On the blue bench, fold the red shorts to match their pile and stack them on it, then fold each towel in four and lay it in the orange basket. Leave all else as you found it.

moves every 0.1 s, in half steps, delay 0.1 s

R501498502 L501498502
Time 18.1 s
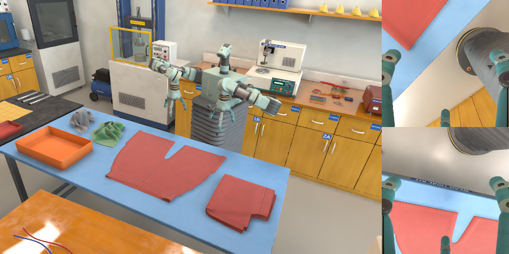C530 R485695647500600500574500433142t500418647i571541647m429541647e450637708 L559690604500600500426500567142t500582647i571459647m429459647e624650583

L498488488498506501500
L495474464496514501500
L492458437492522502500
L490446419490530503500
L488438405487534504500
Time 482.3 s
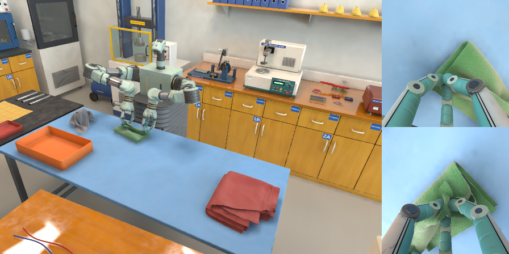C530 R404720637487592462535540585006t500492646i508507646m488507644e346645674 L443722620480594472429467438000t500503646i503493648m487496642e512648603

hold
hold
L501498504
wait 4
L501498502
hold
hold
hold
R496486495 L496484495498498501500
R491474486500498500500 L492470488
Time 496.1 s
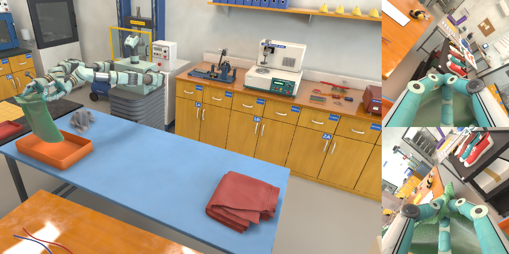C530 R292648568463524410487594531005t500492646i507507646m488505643e307643691 L330639549451524416467406492000t500503646i503493647m487497641e417639636

hold
hold
hold
hold
hold
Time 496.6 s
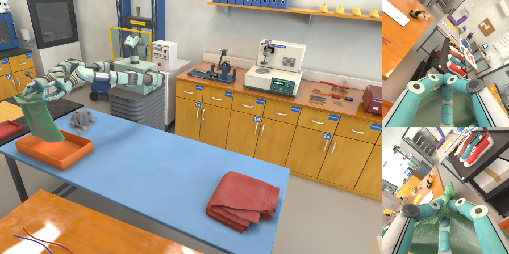C530 R292648568463524410487594531005t500492646i507507646m488505643e307643691 L330639549451524416467406492000t500503646i503493647m487497641e417639636

hold
hold
hold
hold
hold
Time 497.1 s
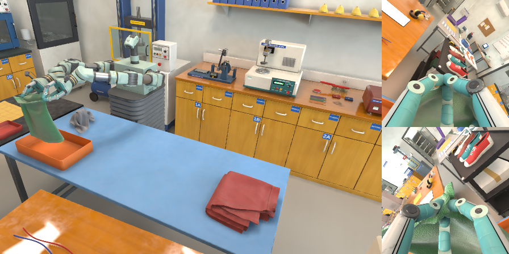C530 R292648568463524410487594531005t500492646i507507646m488505643e307643691 L330639549451524416467406492000t500503646i503493647m487497641e417639636

hold
hold
hold
hold
hold
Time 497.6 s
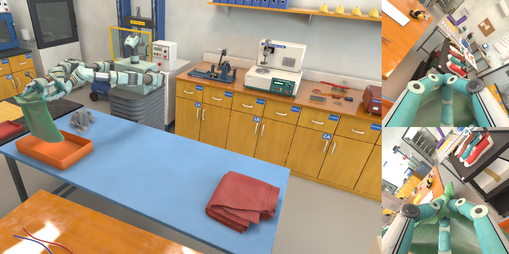C530 R292648568463524410487594531005t500492646i507507646m488505643e307643691 L330639549451524416467406492000t500503646i503493647m487497641e417639636

hold
hold
hold
hold
hold
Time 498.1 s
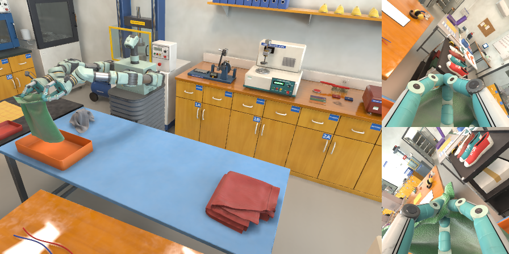C530 R292648568463524410487594531005t500492646i507507646m488505643e307643691 L330639549451524416467406492000t500503646i503493647m487497641e417639636

hold
hold
hold
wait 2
R501504502498500501500 L500502500498500501500
R499510498496498501500 L498508494
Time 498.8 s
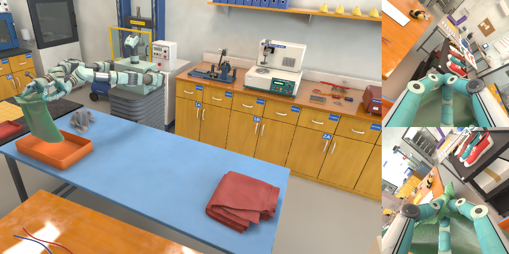C530 R292648568463524410487594531005t500492646i507507646m488505643e307643691 L330639549451524416467406492000t500503646i503493647m487497641e417639636

R498518494 L495516491497500503500
R495522491494498502500 L494520487495500504500
R495524491495498504500 L494524487495500504500
R497526490493498504500 L494524487492502502500
R497528490493498504500 L494528487
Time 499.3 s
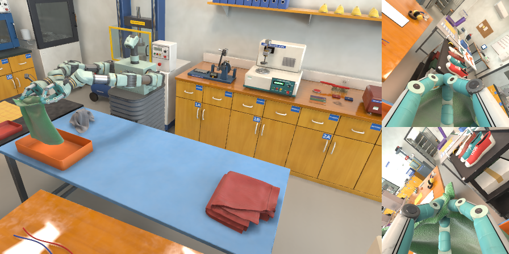C530 R292652566464522409486595528005t500492646i507507646m488505643e306646690 L329641546450522416469405494000t500503646i503493647m487497641e415643636

R497528490492498502500 L494528487493502504500
R498532492494498502500 L494530487
R498532492494498502500 L494532489495500504500
R498532494495498504500 L495530491495502504500
R496532495494498502500 L496532493494502502500
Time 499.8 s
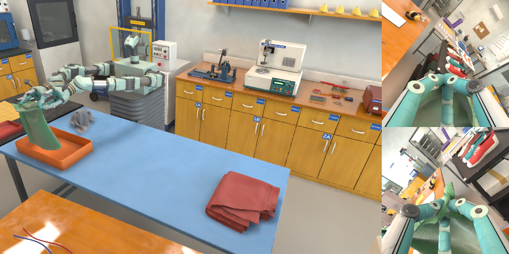C530 R291658563464517408483596524005t500492646i507507646m488505643e306652689 L327647543449518416470404498000t500503646i503493647m487497641e412648636

R497530497494498502500 L498530494495502504500
R499532496496498501500 L498532494
R501528497496498501500e513516489 L499530496495500504500
R501528497496498501500e518500490 L501530497
R502524499494498502500e523476488 L500528500496502501500
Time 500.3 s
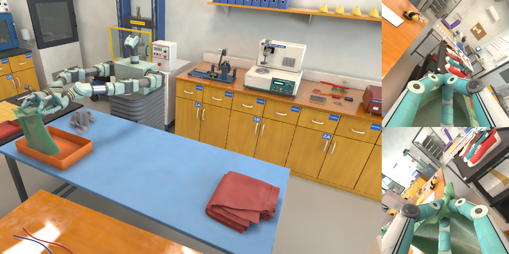C530 R290664562465514407482596522005t500492646i507507646m488505643e307658687 L325654540448514416472404501000t500503646i503493647m487497641e410653636

R501520502e527468491 L503524501496502501500
R499514504e526472489
Re518488492 L504508505
hold
hold
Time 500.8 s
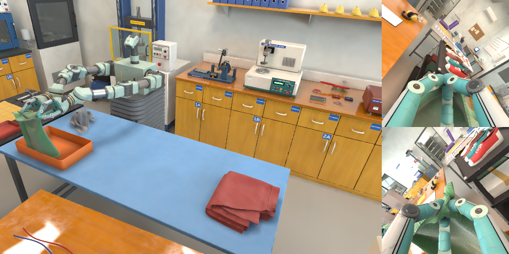C530 R290669561466512407481596519005t500492646i507507646m488505643e310652687 L325658539447512416473404503000t500503646i503493647m487497641e409657636

hold
hold
hold
hold
L508498510
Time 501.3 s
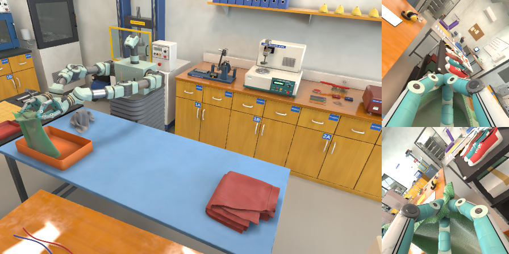C530 R289669561466512407481596519005t500492646i507507646m488505643e310652687 L324658539447512416473404503000t500503646i503493647m487497641e408657636

L508496510
hold
hold
L505498509
L505498509
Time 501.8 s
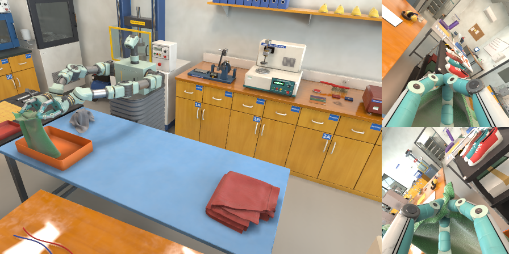C530 R290669561466512407481596519005t500492646i507507646m488505643e310652687 L325658539447512416473404503000t500503646i503493647m487497641e409657636

hold
hold
hold
hold
hold
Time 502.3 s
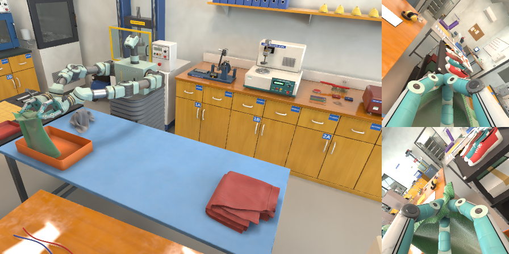C530 R289669561466512407481596519005t500492646i507507646m488505643e310652687 L325658539447512416473404503000t500503646i503493647m487497641e410657636

hold
hold
R507506516504500499500 L510506518504498499500
R514514529508502498500 L514514531507498496500
R519524540511502496500 L521524544511498494500
R522530548515502493500 L525528551513498494500
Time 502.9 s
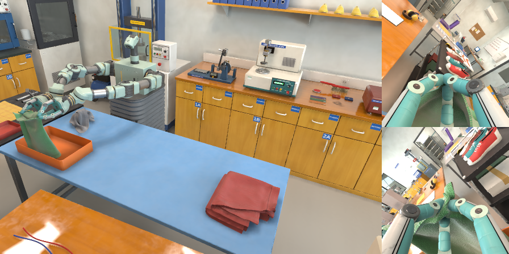C530 R290670562466513407481596521005t500492646i507507646m488505643e309651688 L325659541448514416472404502000t500503646i503493647m487497641e412657634

R524532549516502493500 L528532554515498493500
R522536549518502490500 L529534556516498491500
R524538549520502489500 L529536558520498489500
R522538549522502489500 L531538562522500489500
R524540549523500488500 L531538563523500488500
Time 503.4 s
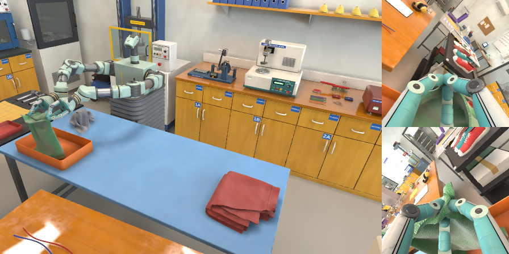C530 R294677571465525410487594531005t500492646i507507646m488505643e303645692 L330666550450524417468406492000t500503646i503493647m487497641e424655630

R524540549525500487500e499472511 L531540563525500487500
R524544549527502487500 L531542562525498486500
R524544547528502489500 L529544562527498485500e516480499
R524548547528502489500 L528548560527498485500e515484499
R524548547526502489500 L527550558527498485500e513486500
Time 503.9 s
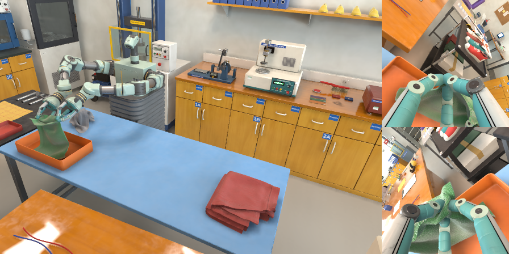C530 R299686580467542415494589546005t500492646i507507646m488505643e302639696 L336675562453541422460411477000t500503646i503493647m487497641e432651629

R521550546525502487500 L526550555525498487500
R521550546523502488500 L528550552525498487500
R521552544523500488500e492512501 L524552549523500488500
R519552540523500488500e487524500 L521552546523500488500
R518554536522500489500 L519552540522500489500
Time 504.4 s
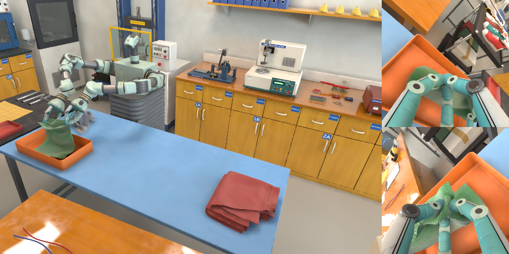C530 R303696588470557424501580560005t500492646i507507646m488505643e302637697 L341685572458558430453420463000t500503646i503493647m487497641e435648628

R515552533520500489500 L518552534520500489500
R514550529516500493500 L513550527516500493500
R512544523515500493500 L511546522515500493500
R509530516 L507532515
L505516509
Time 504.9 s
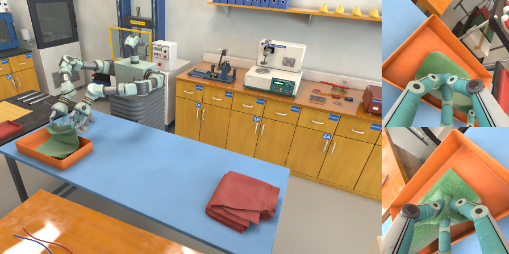C530 R306707594474568432505571570005t500492645i507508646m488505643e300640697 L344696579462568438448428453000t500503646i503493647m487497641e436651628

hold
L501500504502500499500
R501498504
hold
hold
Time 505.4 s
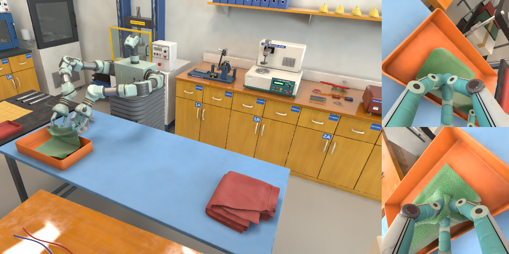C530 R306709595475570433506570571005t500492645i507508646m488506643e300641697 L344699579463571440447430451000t500503646i503493647m487497641e436651628

hold
hold
L500496500
L497496499
L497496497
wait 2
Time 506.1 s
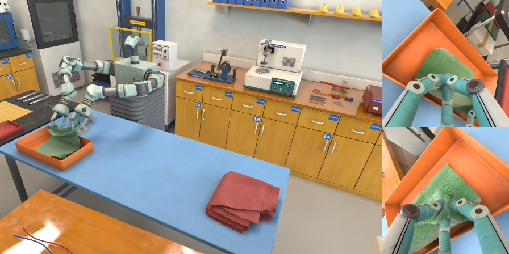C530 R306709595475570433506570571005t500492645i507508646m488506643e300641697 L344699579463571440447431451000t500503646i503493647m487497641e435652628

hold
R499500498 L499502496498500501500
R498504494498500501500 L496506489496500501500
R496508489 L493512479494500502500
R495510485496500501500 L491514473494500502500
R494510481494500502500 L488516470495500504500
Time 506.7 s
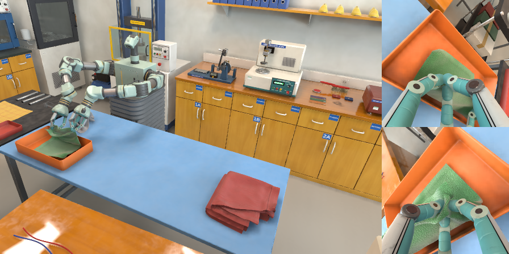C530 R306710594475570433506570571005t500492645i507508646m488506643e300642696 L343700577462570439448430452000t500503646i503493647m487497641e435653628

R494510481492500502500 L488514468493500504500
R494508481493500504500 L489516468493500504500
R493506479493500504500 L491516465492500502500
R494506477493500504500 L490518463493500504500
R494506475492500502500 L488520464493500504500
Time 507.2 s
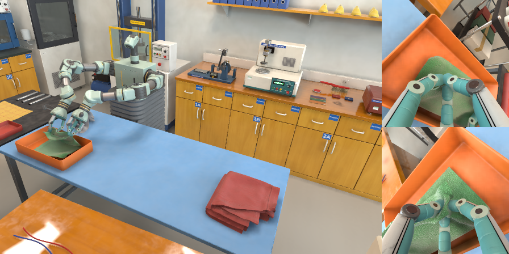C530 R304712590473567431505573568005t500492645i507508646m488505643e301646694 L341703570461566436449427455000t500503646i503493647m487497641e432658628

R494506475490500503500 L488520464491500505500
R492506475490500503500 L489520466490500503500
R493506477491500505500 L491520467490500503500
R493506477493500504500 L489520468491500505500
R493504479493500504500 L490520470493500504500
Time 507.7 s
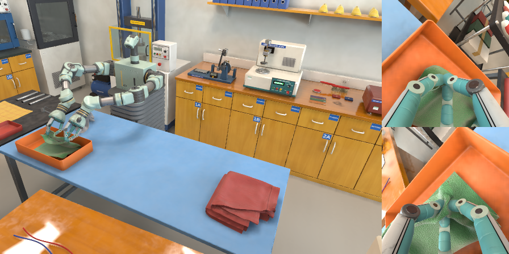C530 R303714584472562427503576564005t500492645i507508646m488505643e303651691 L338707563460562433451423459000t500503646i503493647m487497641e428663628

R493506479492500502500 L491520471493500504500
R492506482492500502500 L494520477492500502500
R493504485492500502500 L496516480
R495502491 L496510489494500502500
L498504494
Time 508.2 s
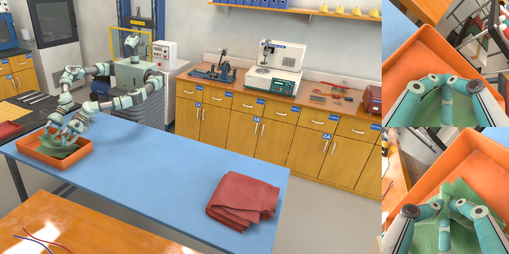C530 R301716580471558424501579561005t500492645i507508646m488505643e304655689 L336712557458558430453420463000t500503646i503493647m487497641e425669629

hold
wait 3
L503498503
R501502502 L502504499
R499504498 L499510496
R498510494498500501500 L498518492
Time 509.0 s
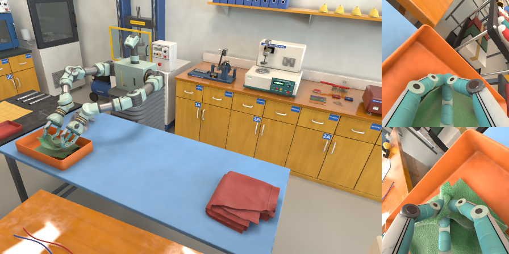C530 R301716579470557424501580560005t500492645i507508646m488505643e305656689 L336713556458557429453420464000t500503646i503493647m487497641e424670629

R498512492 L497522490499500503500
R497514490496502501500 L497526490
R497512490 L497526490
R497512490497500503500 L497526490496500501500
R498512492497500503500 L497526490
